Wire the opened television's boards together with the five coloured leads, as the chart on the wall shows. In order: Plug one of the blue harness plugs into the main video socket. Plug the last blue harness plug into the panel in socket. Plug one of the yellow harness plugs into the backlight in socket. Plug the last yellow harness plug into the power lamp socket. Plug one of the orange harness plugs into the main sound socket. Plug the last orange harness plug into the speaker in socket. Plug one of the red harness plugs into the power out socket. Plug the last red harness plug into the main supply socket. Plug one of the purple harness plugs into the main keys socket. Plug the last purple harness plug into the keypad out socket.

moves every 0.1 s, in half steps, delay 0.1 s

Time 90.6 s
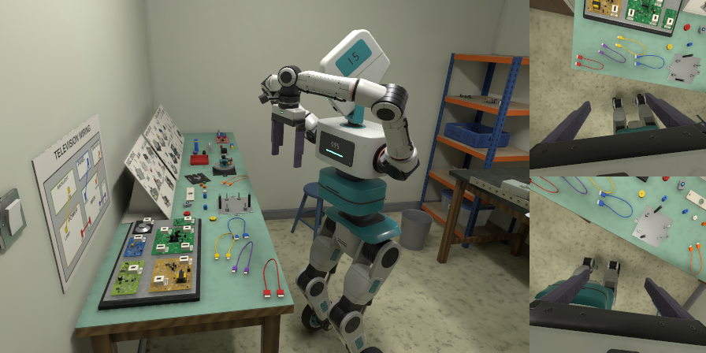C522 R525608595500600500452500588128e507552666 L517594520500600500452500588128e586540493

hold
R500494500 L500494500
R500480500e500482500 L500480500e500482500
R500466500e500464500 L500466500e500464500
R500460500e500458500 L500460500e500456500
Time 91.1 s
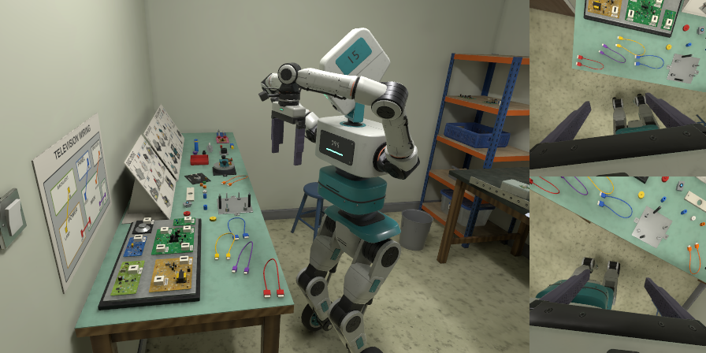C522 R525604594500600500452500588128e507550666 L517591520500600500452500588128e586539494

R500466500e498462500 L500466500e500462498
R500478500e498474500 L500478500e500474498
R500492500 L500492500
hold
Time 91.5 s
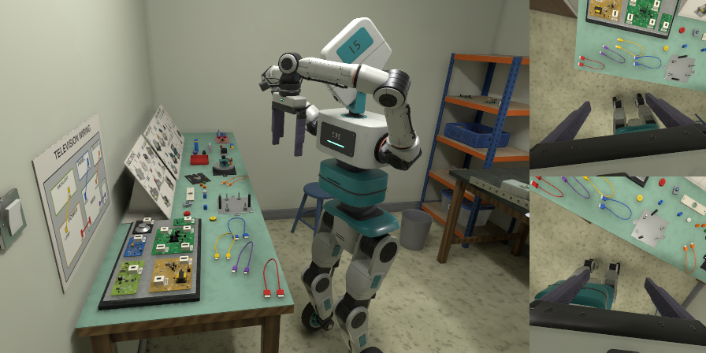C522 R525598595500600500452500588128e507542666 L517584520500600500452500588128e586531493

hold
hold
R506480465484502496500 L502522502509494495500
R515460427468502494500 L503548506518488488500
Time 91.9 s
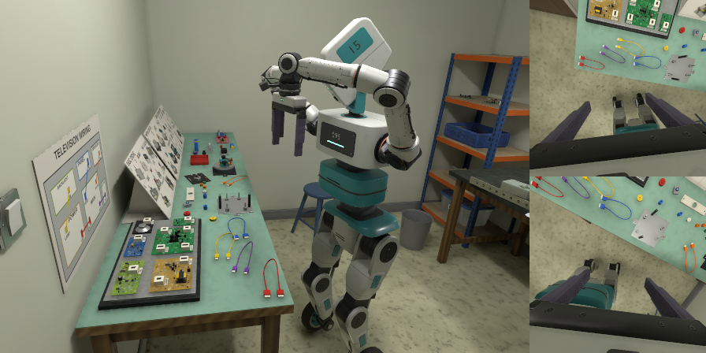C522 R525598594500600499452501588128e507542666 L517585520500600501451499587128e586531493

R521436398455504490500 L503570508526482483500
R526414384445506485500e500500500 L504578515533478480500e478546463
R530394387440506483500e498504504 L508580519535476478500e480548463
R529382397440506483500e499504506 L507576525533476478500
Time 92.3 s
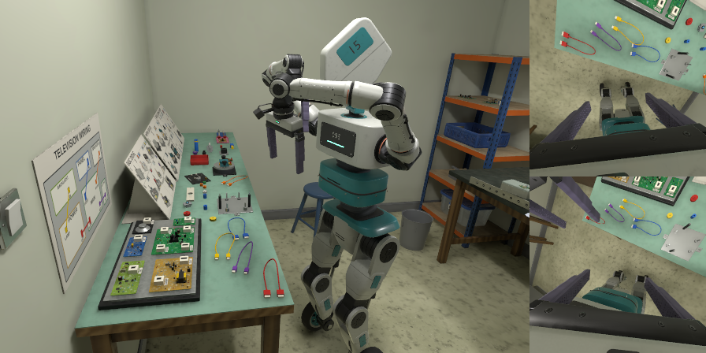C522 R530582571508593464457536583128e508541666 L518600522512597523439489578128e582538487

R529370413440506481500e501506512 L509570527533474478500
R527360427440506477500e502508514 L509566529533474478500
R523352442441506475500e502508518 L506562533531472480500
R521346458443506475500e502510520 L504556535531472480500
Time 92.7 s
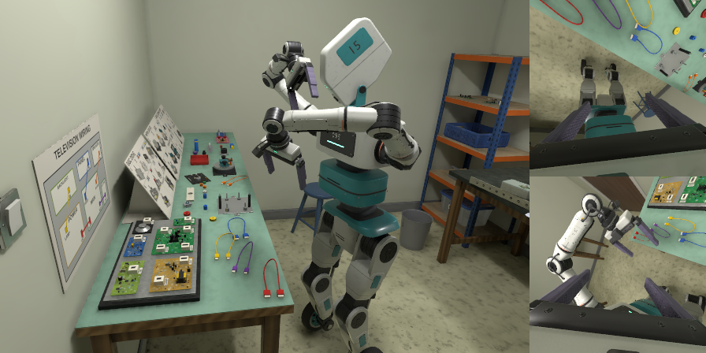C522 R536553553518566427469574560128e508541667 L520616529521585549422484561128e579550479

R517340478443506471500e503512523 L500550536531472480500
R513338495445506469500e503514525 L498546536529470479500
R504338515446506467500e505514527 L495540538529468479500
R501342528448504467500e505516529 L491536537529468479500
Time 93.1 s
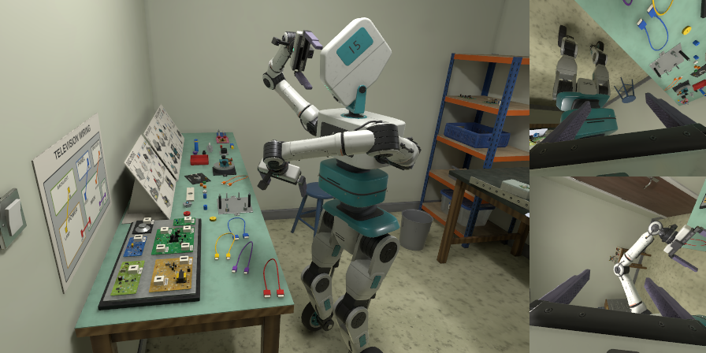C522 R539518549523527407490596525128e509543671 L520627537520568571408487538128e578562473

R492344545448504465500e506518531 L486530535528468481500
R485350559448502463500 L482526534526466481500
R479358574450502462500 L478522532525466481500
R471366585453500460500 L472518529524466483500
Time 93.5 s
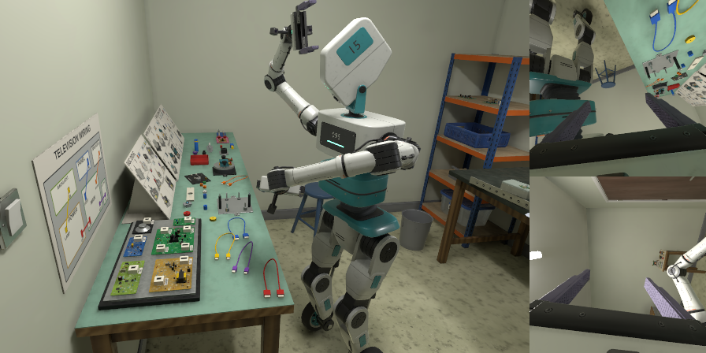C522 R537485560522483404516598487128e510547678 L517633545509549587401497512128e579573468

R464376598453498460500 L467514524524464483500
R455388607455496458500 L463512522524464483500
R448402615455496458500 L458508515522462483500
R443414620457496458500 L456504511522462483500
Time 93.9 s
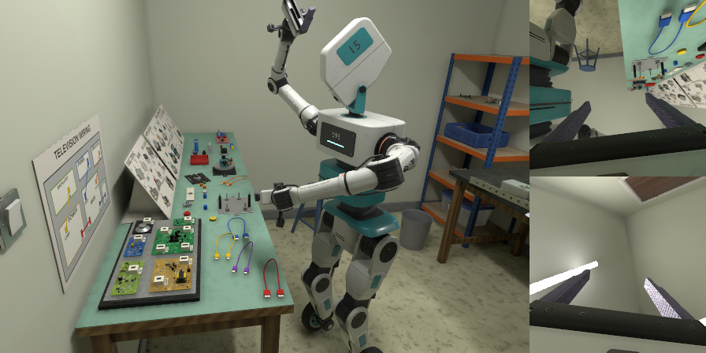C522 R529458582512446417545578456128e514551686 L509636550490532594402510486128e581582465

R438430625457492456500 L451502504520460482500e513526492
R430444628457492454500 L448500498520460482500
R422460629459490455500 L447498489518460482500
R418474631459488455500 L446494483518460482500
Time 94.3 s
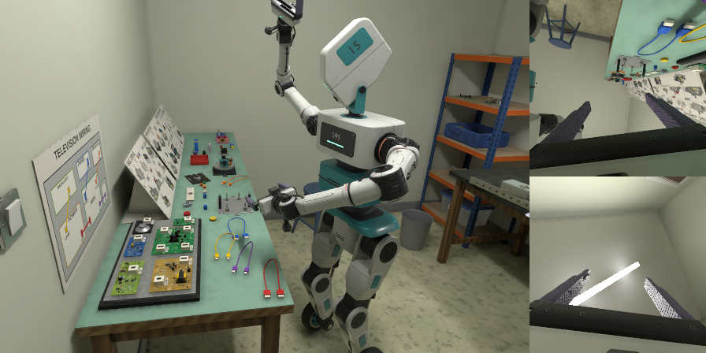C522 R515444610494421439568542440128e524555696 L498637550465521591413528460128e584589463

R408492626461488455500 L442492477518460484500
R405506621461488455500 L443492469516460484500
R404522613461486453500 L446490461516460482500
R403536605464484451500 L447488455516460482500
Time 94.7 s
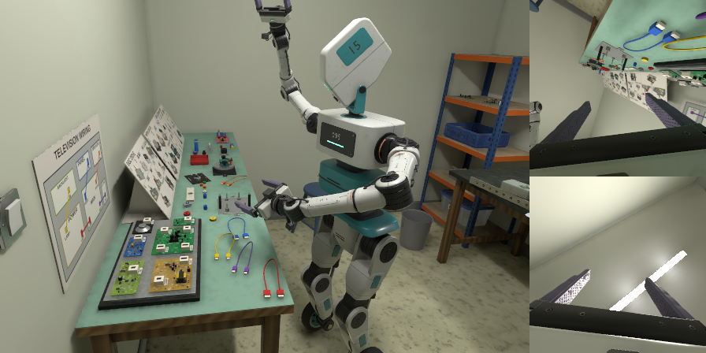C522 R495443638471412462582497442128e531562704 L486635545442516580433545441128e587594461

R400552597466482451500 L450490448516460482500
R399566586465482453500 L454488444517460480500
R398580572466480451500e479554506 L459488437517460480500
R402590561466478451500 L466490431517462480500
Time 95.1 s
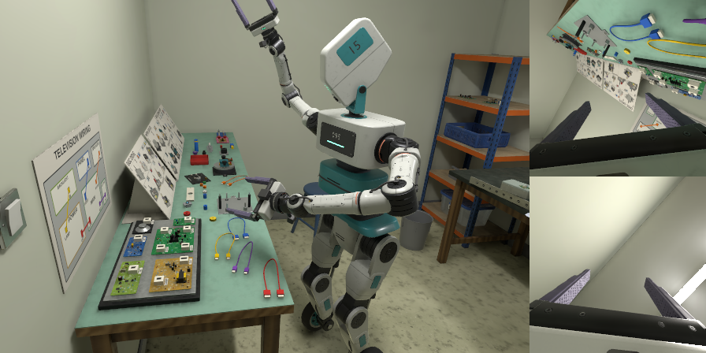C522 R473456658444420479580454461128e533571708 L475632533423518561461561432128e591598460

R404600545468476452500 L473490428517462478500
R408608527470474452500 L479490427517462478500
R414618508472474450500 L487492424517464476500e519498494
R422624495474472450500 L496494421519466476500
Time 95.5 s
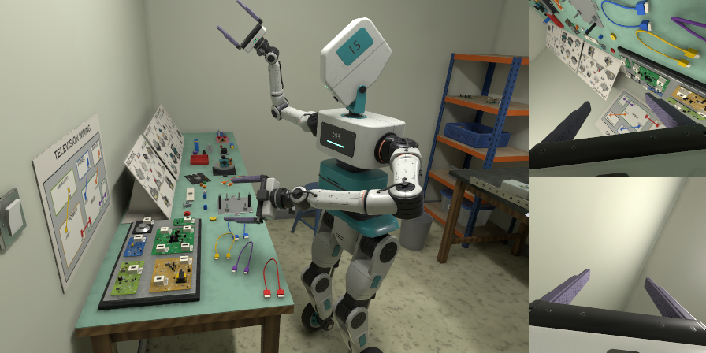C522 R453479667422440483562422490128e520587704 L470631517412526539492574434128e595599459

R430628481476472451500 L503494422519466476500
R438632466478470451500 L511496425519466474500
R450632450480470449500 L519498428522468472500
R461632437482468449500 L527502429522470472500
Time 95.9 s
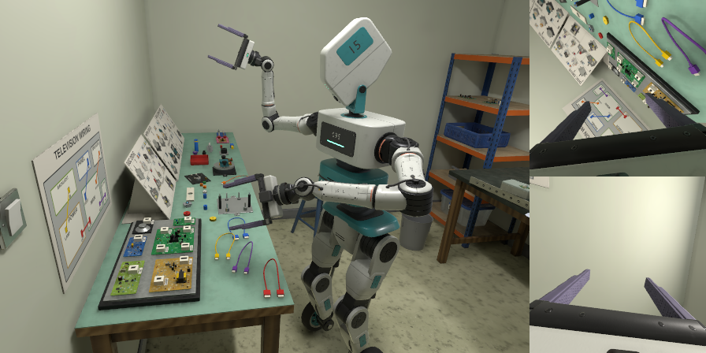C522 R438507661410468472528406517128e508601693 L471629500410539521523582448128e600596457

R477630425486466450500 L537502432522472472500
R489628412488464450500 L544502439523472473500
R502622403492464453500 L551504444526472471500
R515620397494462453500e491528477 L557506448526474471500
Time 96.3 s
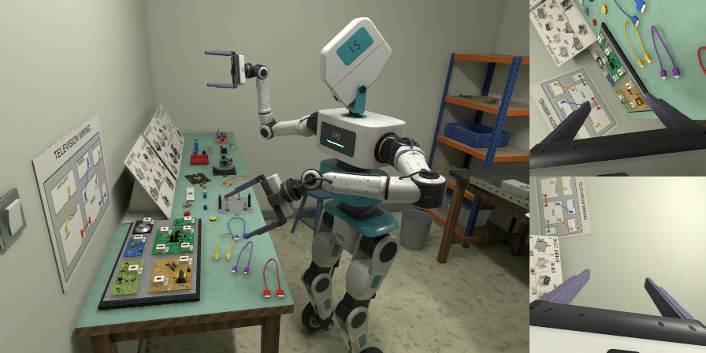C522 R434536644413497450486405529128e506610688 L480630486417555511550581471128e606590456

R531616393498460451500e491522479 L564506457528476471500
R544610390502458454500 L569504464528478471500
R557606394507458457500 L574502469530480469500
R569602398511458457500 L578502473530482469500
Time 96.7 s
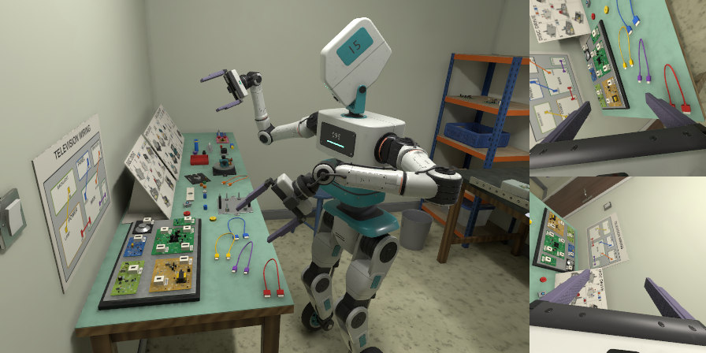C522 R441561620436523427447418520128e504616684 L494631476429570510570571498128e614587455

R578598405515458458500 L583500480530482469500
R585596416517456458500 L586496486532482470500
R589594432523458459500e483500478 L590492493532484470500e540490501
R589594448529460461500e482494480 L593488497532486470500e540490503
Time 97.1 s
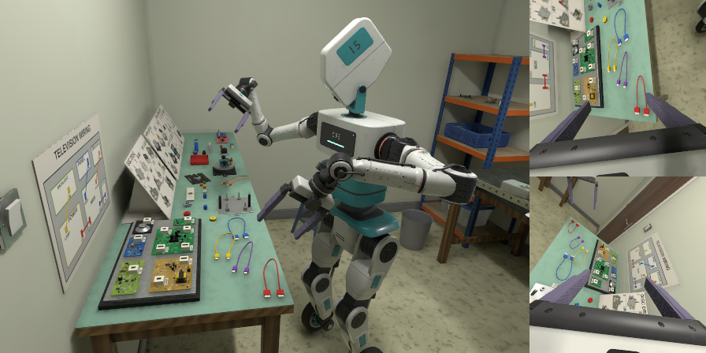C522 R459583600473548417421439490128e503617681 L513631473444581519583551524128e623586455

R582594470533462462500e493476505 L597482502534488470500e540496505
R571598497537468462500e503458527 L598478506534488470500e537498507
R546602536543478461500e510452537 L601472510534490470500
R524600563545488463500e512454536 L599468512534492470500
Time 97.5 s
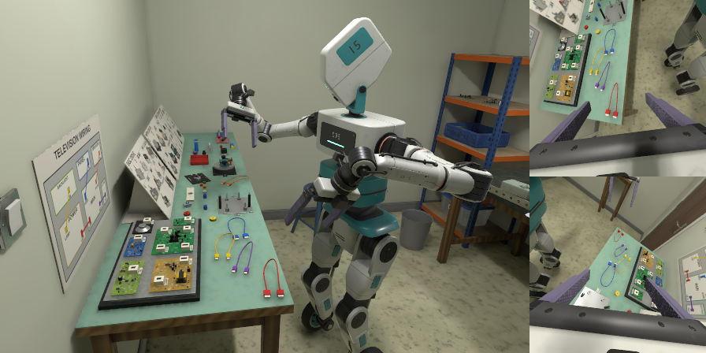C522 R476604596511571431415471456128e501612681 L534626474460585536588523542128e633584456

R505580573536498472500e517456538 L579470510527494475500
R494556566525504481500e518468532 L558478507520496482500
R493528541513504492500 L532488504
L510498501502500496500
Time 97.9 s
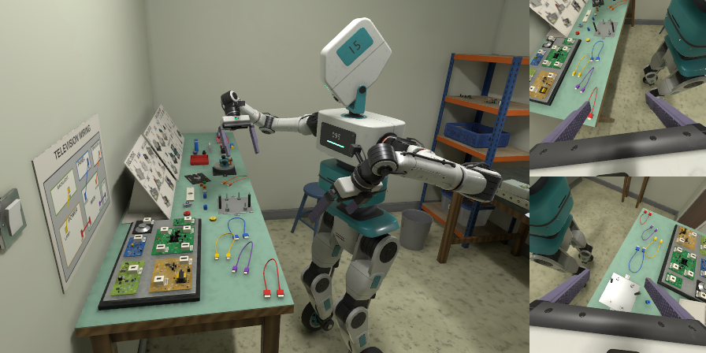C522 R477620610528581449412499452128e504603689 L550620476471582550588501548128e640585457

R498502500 L500502500
R498500498500500500500
hold
R500500500
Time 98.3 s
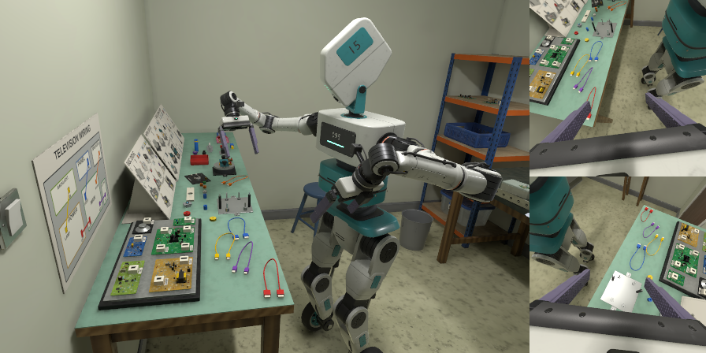C522 R476620610528582449412500452128e505603689 L550620476472582550588500548128e640585457

hold
R502500498502500502500
R504500497504498502500e500490502
R507498495504496502500e500482504
R507498495503496504500e501478506
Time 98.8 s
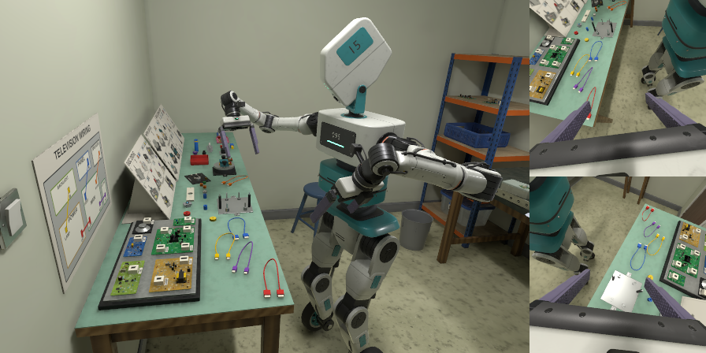C522 R477620610527583451413500451128e505602689 L550620476472582550588500548128e640585457

R509500495503498504500e503474508
R511502495503498504500e507476511
R512504497505496505500e507476511
R514506498505496505500e508470513
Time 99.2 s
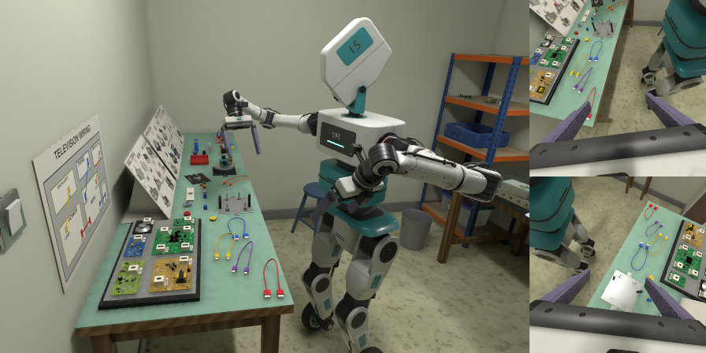C522 R479620609525585454414498449128e505597691 L550620476472582550588500548128e640585457

R516508502503498504500e512474516
R518510504504500502500e516476520
R517512506e520474519 Le500498502
R519512506500502500500e522478521
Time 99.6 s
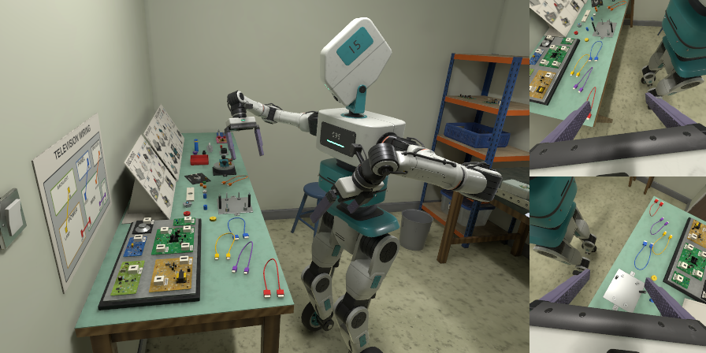C522 R483622609524588458415498448128e508591694 L550620476472582550588500548128e640585457

R521514507e524486521 Le502496502
R524518505498502498500e522488519 Le500498502
R522516503497504496500e522492517 Le500500502
R522514503497504496500 Le498504500
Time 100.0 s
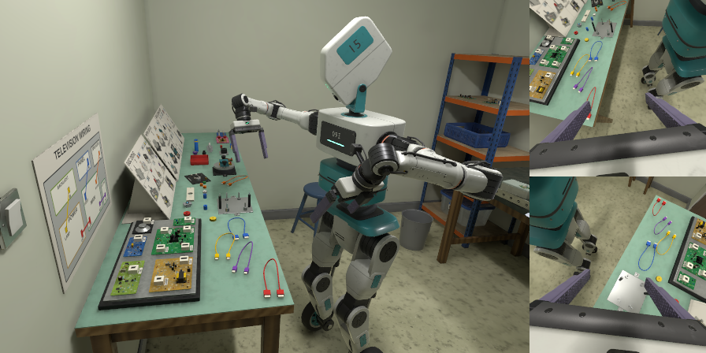C522 R488626610524587457414498449128e513587698 L550620476472582550588500548128e640584457

R522514501495502495500
R522514499495502495500
R521512496495502495500
R518510498495502495500
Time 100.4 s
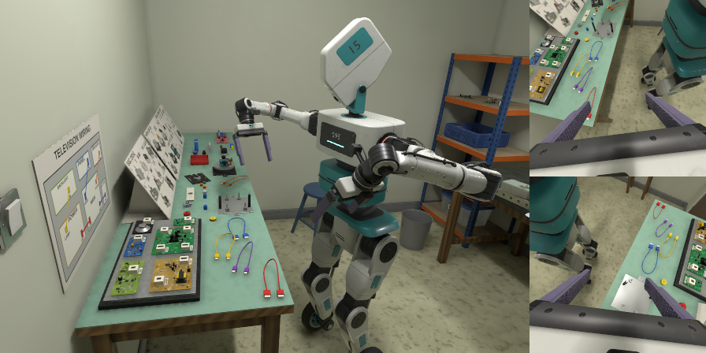C522 R492629610525584453413499451128e517588702 L550620476472582550588500548128e640584457

R515506496495500495500
R510504497
R506504497498502498500
R504502498
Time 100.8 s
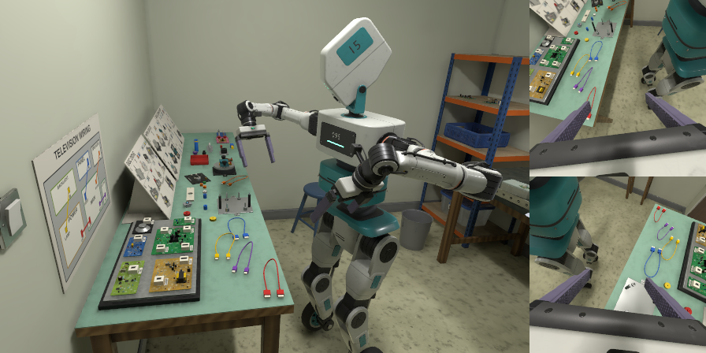C522 R495630610527582450412500452128e520588703 L550620476472582550588500548128e640584457

hold
hold
hold
R489512476502504500460 L500500500500500500460
R475526455504510502460 L500500500500500500460
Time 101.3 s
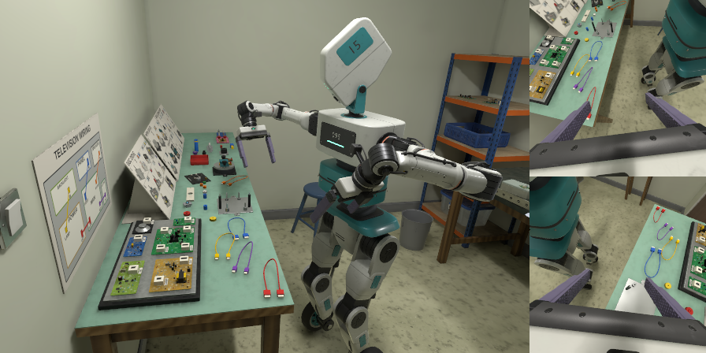C522 R496630609527582450412500452128e520588704 L550620476472582550588500548128e640584457

R460532449509524505460 L498500498500500500460
R453530454515538506500 L500500500
R454526460517544506500
R457524469519544506500 L500500500500500500460
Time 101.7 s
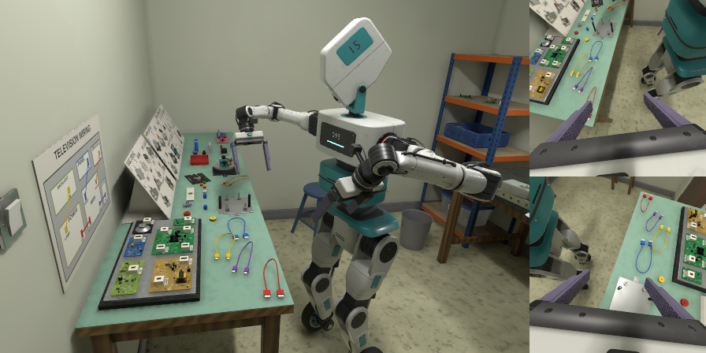C522 R488637599517586452405501468128e512589697 L550620476472582550588500548109e640584457

R460524477520544504500 L500500498500500500460
R466522482520544502460 L500500500500500500473
R471520486518544500460
R475520491518544498460
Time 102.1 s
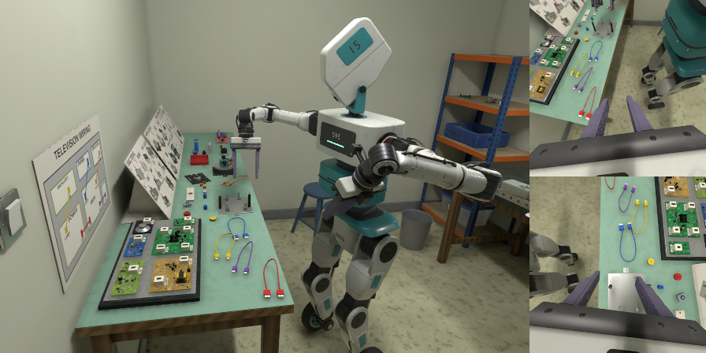C522 R479642594500593463400501501075e503589689 L550620476472582550588500548042e640584457

R479520493519544496477e469490456
R482518496519544496500
R488516499519544494500
R494518497517544492500
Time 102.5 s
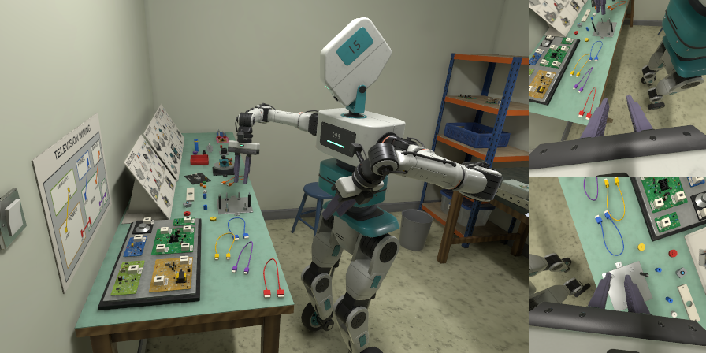C522 R475646592492597478406500534031e496588680 L550620476472582550588500548042e640584457

R496516498517544490500
R500516498515544490500
R504516497516544488500
R509516495514544486500
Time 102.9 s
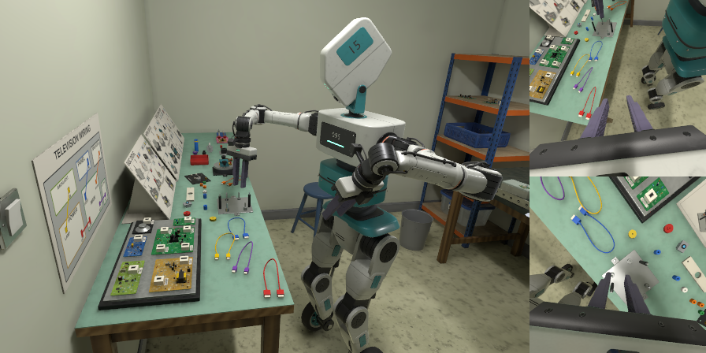C522 R474650592494600493423500564031e491587670 L550620476472582550588500548042e640584457

R511516493512542485500
R513516492510542485500e490498469
R515514490510544485500
R518512486508544483500
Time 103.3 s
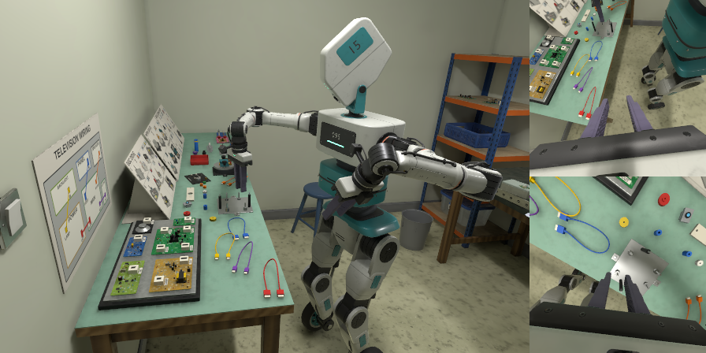C522 R476653590505600503448500585031e488588662 L550620476472582550588500548042e640584457

R520514482506542481500
R519514480504542482500
R519514478504544482500
R519514474502544480500
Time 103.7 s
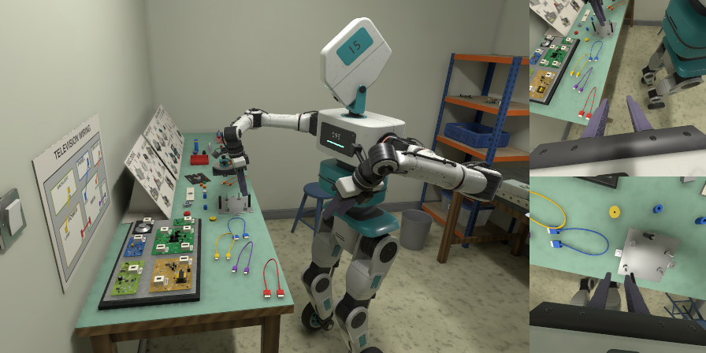C522 R480656587520598504479500598031e486590656 L550620476472582550588500548042e640584457

R518512468500544480500
R516514466498544482500
R515514463496542481500e500514498
R513514463494542481500e502510504
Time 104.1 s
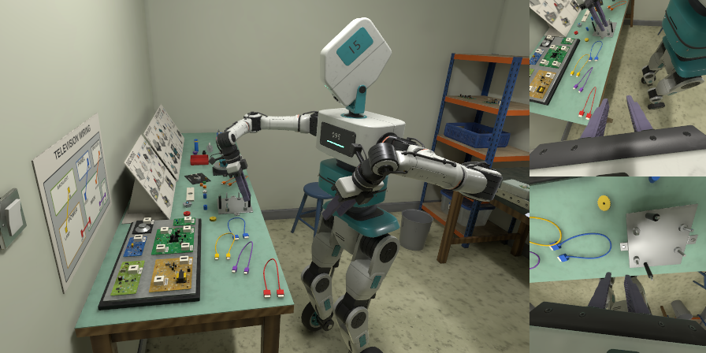C522 R484659580534594496513500599031e485594654 L550620476472582550588500548042e640584457

R509512461494544483500e503516508
R507512459492544483500e505520513
R504512454490544483500
R502514454490544483500
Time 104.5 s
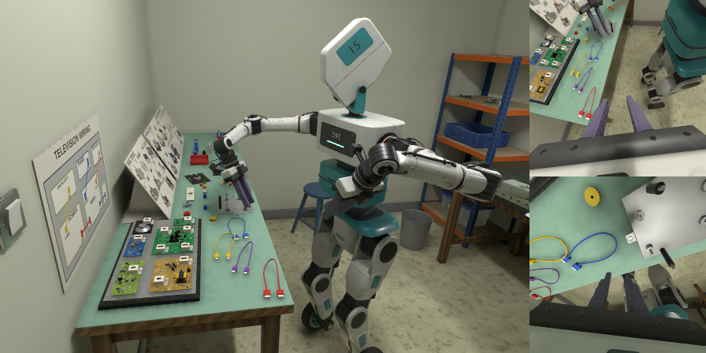C522 R486662571543588479544500590031e486597655 L550620476472582550588500548042e640585457

R498514453488544484500
R494514453486544486500
R489514454485542488500
R485514454485542488500
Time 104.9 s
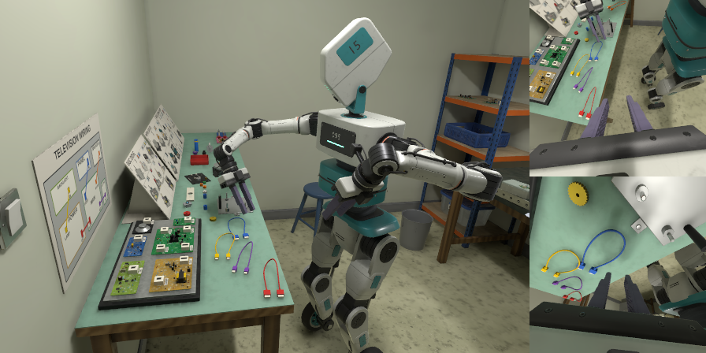C522 R486665561542580457572500570031e487602658 L550620476472582550588500548042e640585457

R481514455483544490500
R481514457483544492500
R484516466487534494500
R489516474490522497500
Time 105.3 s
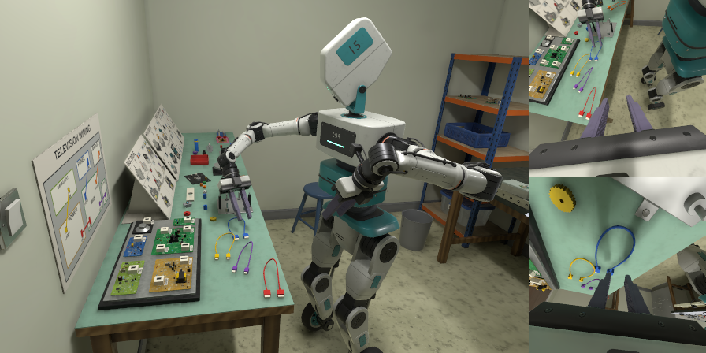C522 R482668551531570436590500543031e490607662 L550620476472582550588500548042e640585457

R494510487494510499500
R498504496
hold
R502500500500500500500
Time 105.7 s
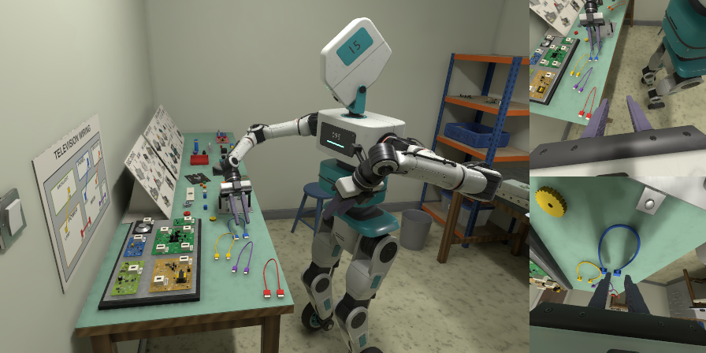C522 R480671548525567430594500534031e491610663 L550620476472582550588500548042e640585457

hold
R500500498
R503502488
R507506479e494496483
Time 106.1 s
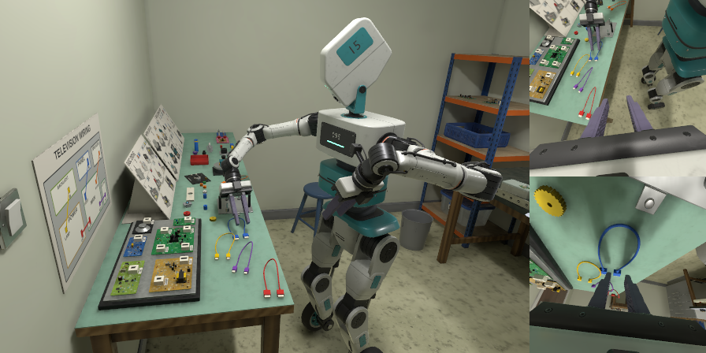C522 R481671547525567430594500534031e491610663 L550620476472582550588500548042e640585457

R509510473500502500500
R510514471
R509522475
R507524479
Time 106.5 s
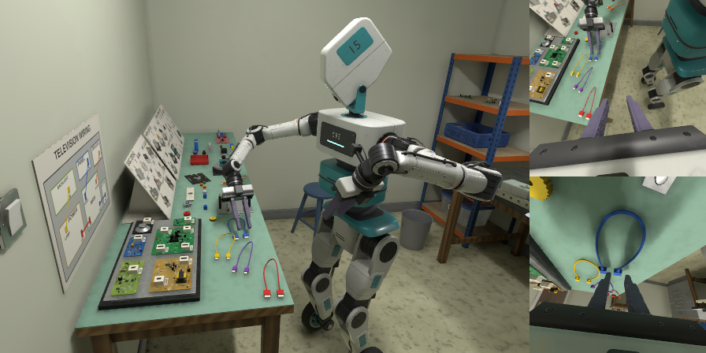C522 R483673541525567430594500533031e489610658 L550620476472582550588500548042e640584457

R506520485
R503516492
hold
hold
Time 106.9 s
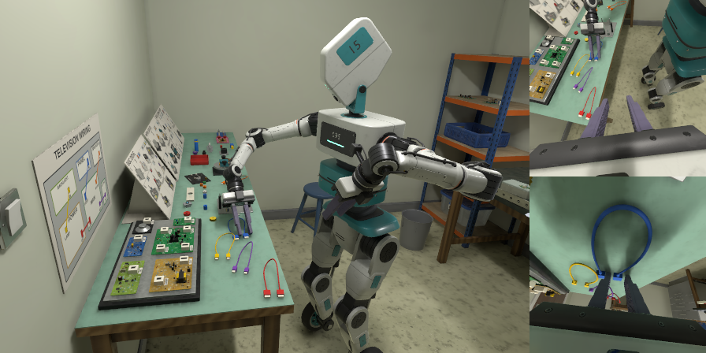C522 R483678539525567430594500533031e489613655 L550620476472582550588500548042e640584457

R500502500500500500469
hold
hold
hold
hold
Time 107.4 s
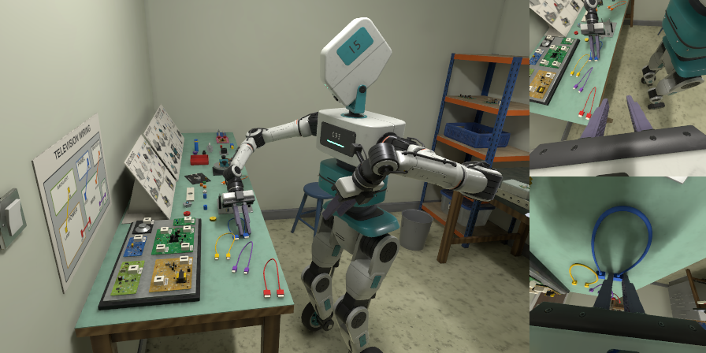C522 R483678539525567430594500533020e489613655 L550620476472582550588500548042e640584457

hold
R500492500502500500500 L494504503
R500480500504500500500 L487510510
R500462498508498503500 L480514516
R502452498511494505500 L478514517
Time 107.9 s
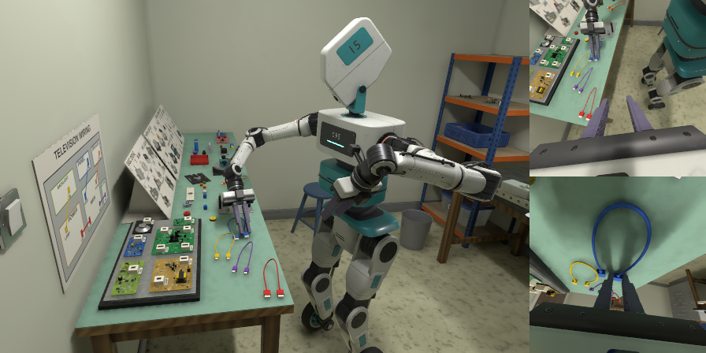C522 R483676539525568431594500533020e489611655 L549621477472582550588500548042e639584457

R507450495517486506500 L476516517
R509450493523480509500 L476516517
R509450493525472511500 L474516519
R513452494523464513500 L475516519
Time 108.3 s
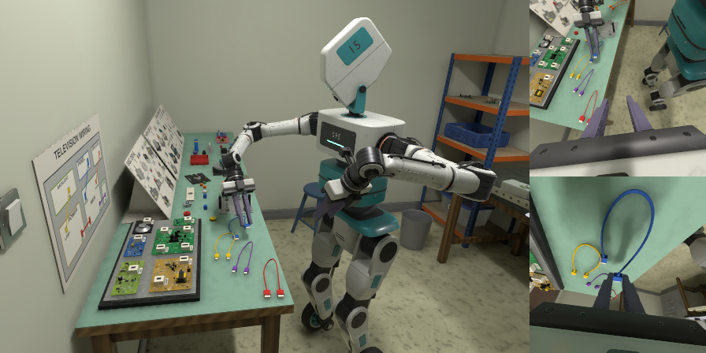C522 R485665538527577442591500542020e486602649 L544624481472582550588500548042e635584456

R515452492520460515500e493452427 L475516519
R513450490520456517500e498446419 L475516519
R511452489520456519500 L476516517
R511452491518456518500 L476516517
